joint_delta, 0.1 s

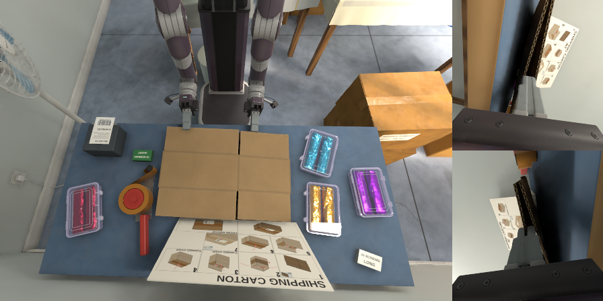R joints -13 103 40 45 11 -95 -88, 496 -133 61, 100 3 -6, -6 0 -100, 3. L joints -11 110 37 40 8 -93 -83, 489 136 38, 100 -6 -6, 7 10 99, 0. Torso joints 909. Base. Camera 867 47 825, -34 -3 -94, -2 100 -2

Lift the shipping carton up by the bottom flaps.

R505503500497489496503498 L508490513509483485493515 B500500500
